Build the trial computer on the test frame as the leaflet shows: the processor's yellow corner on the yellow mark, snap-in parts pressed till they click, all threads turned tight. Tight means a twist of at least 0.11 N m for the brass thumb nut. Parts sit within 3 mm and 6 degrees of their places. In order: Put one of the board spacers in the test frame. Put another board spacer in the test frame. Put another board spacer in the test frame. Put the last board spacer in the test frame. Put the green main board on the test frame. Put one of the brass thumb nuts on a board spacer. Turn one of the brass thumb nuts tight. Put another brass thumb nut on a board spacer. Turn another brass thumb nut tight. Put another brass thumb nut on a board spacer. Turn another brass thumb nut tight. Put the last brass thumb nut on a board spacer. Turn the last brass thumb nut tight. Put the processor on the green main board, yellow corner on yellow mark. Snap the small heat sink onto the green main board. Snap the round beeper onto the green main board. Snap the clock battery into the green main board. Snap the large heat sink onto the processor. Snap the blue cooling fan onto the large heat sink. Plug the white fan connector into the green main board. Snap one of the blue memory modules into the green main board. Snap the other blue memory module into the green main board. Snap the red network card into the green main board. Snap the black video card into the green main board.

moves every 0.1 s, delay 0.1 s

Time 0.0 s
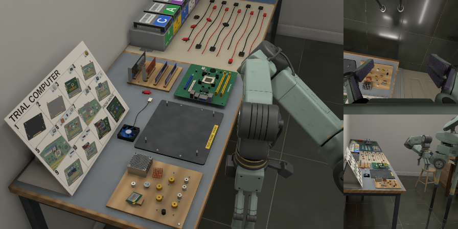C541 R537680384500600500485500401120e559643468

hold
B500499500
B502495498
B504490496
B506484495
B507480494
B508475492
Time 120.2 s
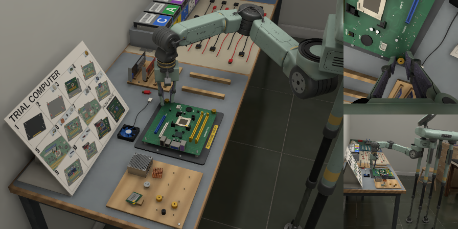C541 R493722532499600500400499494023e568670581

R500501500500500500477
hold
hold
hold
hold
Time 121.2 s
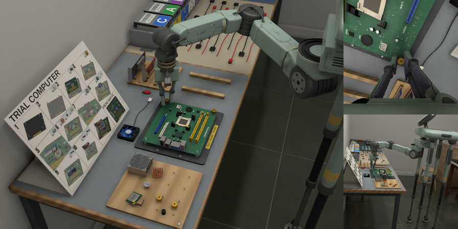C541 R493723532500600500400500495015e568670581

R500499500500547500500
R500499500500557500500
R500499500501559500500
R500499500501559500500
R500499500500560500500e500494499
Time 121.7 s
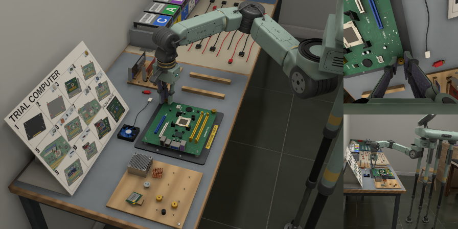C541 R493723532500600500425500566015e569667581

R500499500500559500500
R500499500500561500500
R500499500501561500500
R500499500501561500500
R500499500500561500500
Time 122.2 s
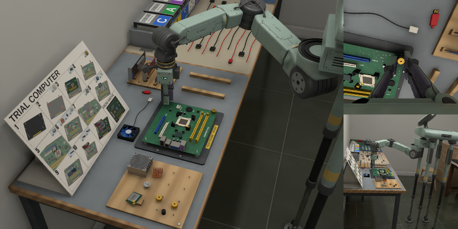C541 R492723532500600500534500594015e569661580

R500500500500561500500e502492499
R500500501500562500500
R500500500500561500500
R500499500501562500500
R500499500501557500500
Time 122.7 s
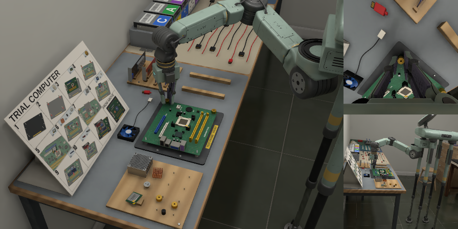C541 R492723532500600500599500513015e570655579

R500499500500537500500
hold
R500499500500503500500
hold
R500499500500501500500
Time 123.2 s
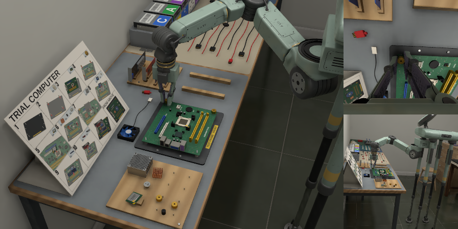C541 R492723532500600500596500471015e570653578

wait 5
R500498500500507500500
R500498500500513500500
R500498500500511500500
hold
hold
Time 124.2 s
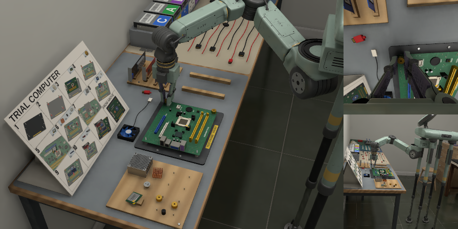C541 R492723532500600500591500460015e570652578

hold
hold
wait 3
R500498500500500500510
R500498500500500500509
hold
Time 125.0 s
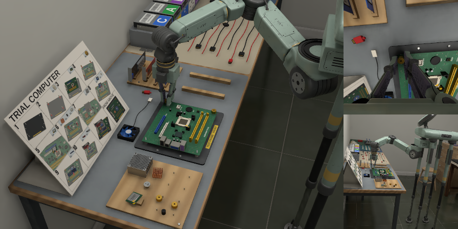C541 R492722532500600500591500459020e570652578

hold
hold
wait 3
R500501500
R500502500
hold
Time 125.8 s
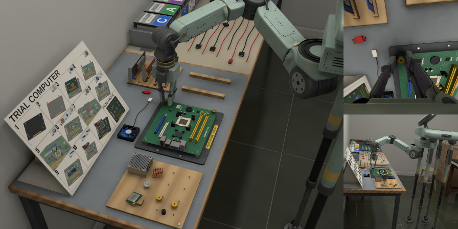C541 R492722532500600500591500459024e570652578

hold
hold
R500491500e501499500
R500482499e502495499
R500476496500497500500e501491497
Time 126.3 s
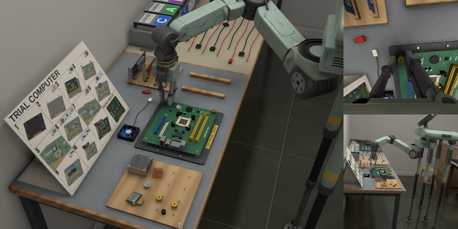C541 R492719532500600500591500459024e570651578

R500477489500493500504e497491495
R499485474500483500500
R499494459500472500500
R499500447500463500500
R498501442500459500500
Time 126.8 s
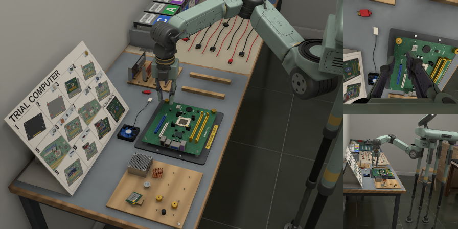C541 R492713516500600500600500496028e562650573

R498500437500457500500
R498500438500458500500
R499500437500456500500
R498500438499457500500
R498500437499457500500e464512462
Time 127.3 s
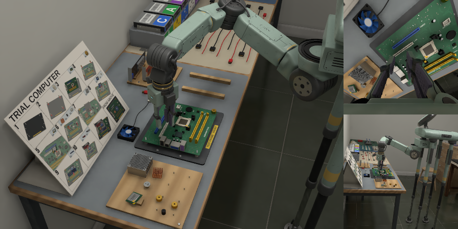C541 R490713483500600500573500568028e542653557

R498500437499457500500
R498500438499457500500
R498500439500457500500
R499501438500457500500
R499503438499457500500
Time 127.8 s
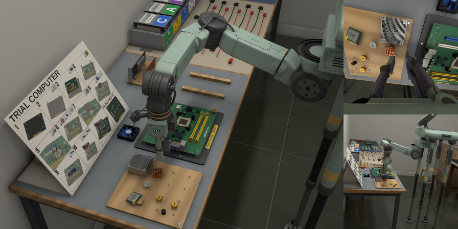C541 R489713450501600501503499600028e526657532

R498510440499459501500
R498517446499463501500
R499519460499472500500
R499515475499482500500
R499509488499491501500
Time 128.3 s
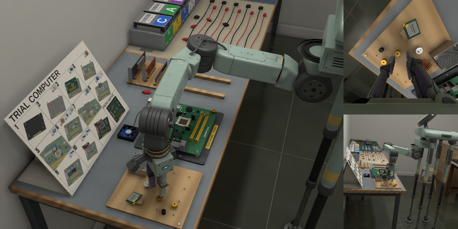C541 R488720426501600500447500585028e519664510

hold
hold
hold
hold
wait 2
R500499501
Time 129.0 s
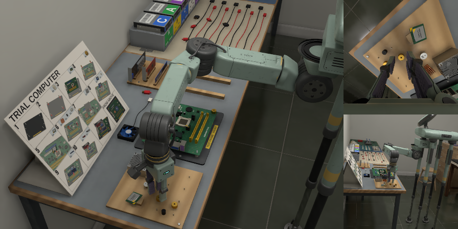C541 R488721425500600500445500583028e519664510

hold
hold
hold
R500506500
R500511500
R500513500
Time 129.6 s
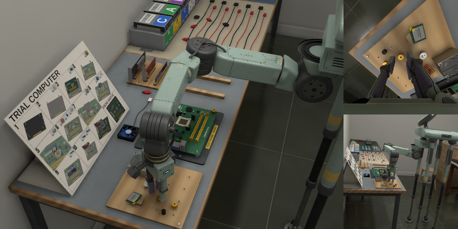C541 R488722425500600500445500583029e519665510

R500511500
R500507500
hold
hold
R500500500501499500472
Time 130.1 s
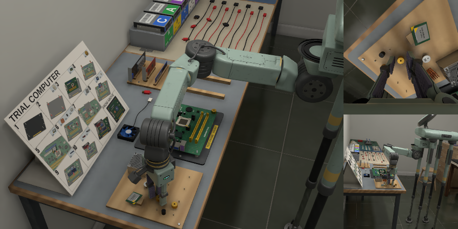C541 R488726425500600500445500583028e519666510

hold
R500500500500500500500
hold
hold
hold
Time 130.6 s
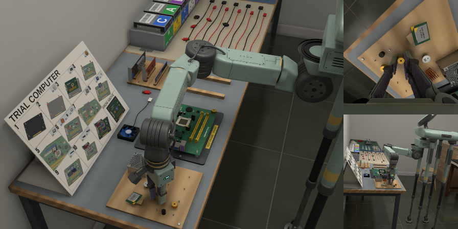C541 R488726425500600500444500583016e519666510

hold
hold
hold
hold
R500492500
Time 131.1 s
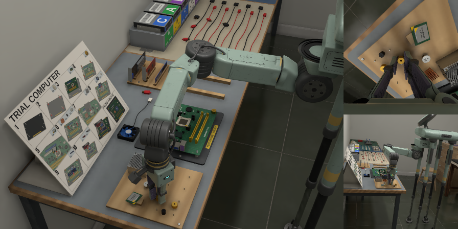C541 R488726425500600500444500583015e519666510

R500484500
R500473501500498500500
R500468503500495499500
R498473507500488499500
R497485513500480500500
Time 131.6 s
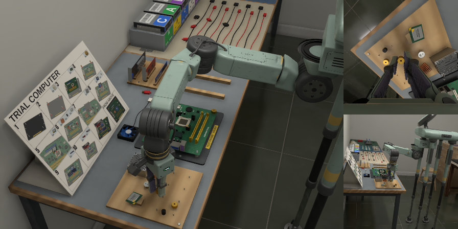C541 R488714426500600500440500580015e520661511

R495495520500470500500
R494499525500461500500
R493500530501452500500
R493500533501447499500e504510527
R492500536500444499500e505511529
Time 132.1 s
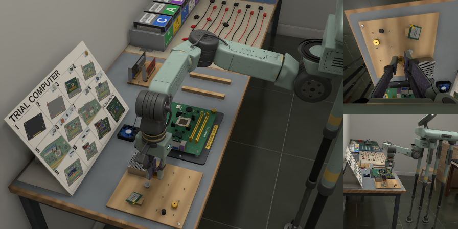C541 R485712438500600500403500525015e521663522

R492501536500444499500e506510528
R492500534500444500500
R492500534501444500500
R492500535501444500500
R492500536500443500500e511494524
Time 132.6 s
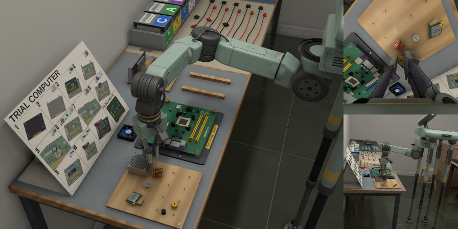C541 R481712457500600500429500430015e525667536

R492500535500444499500e512492523
R492500535500444500500e511500522
R492501534500445500500e510508521
R493502532501449500500
R494507527501457500500
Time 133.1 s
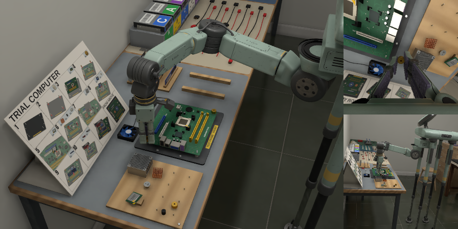C541 R477712476500600500521500402015e532668548

R495513520500466500500
R496515514500477500500
R498513509500485500500
R499506504500493500500
R500502501
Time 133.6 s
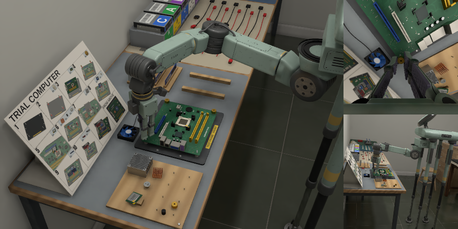C541 R475718484500600500563500422015e534672552

hold
hold
R500503500
R500506500501499500500
R500508501
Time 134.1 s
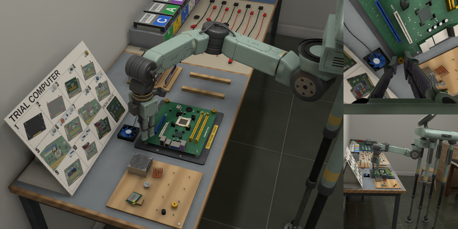C541 R475720484500600500564500423015e534672552

R500508500
R500505500
hold
hold
R500500500500523500500
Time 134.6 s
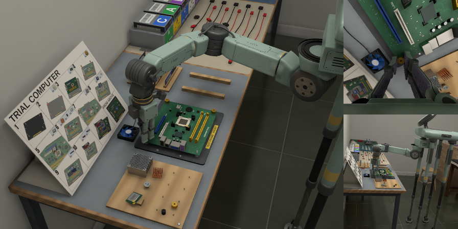C541 R475722484500600500564501423015e534673552

R500500500500546500500
R500500500500556500500
R500500500500555500500
R500500500500557500500
R501500500500557500500e500500500
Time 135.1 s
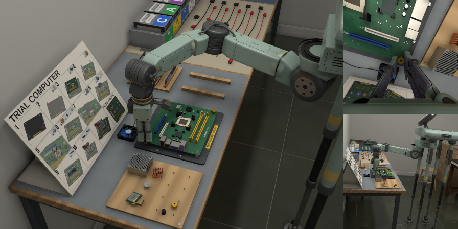C541 R475722484500600500476500403015e534671552

R501500500500557501500
R500500500500557501500
R500500499500556500500
R500500499500556500500
R500500499500556500500
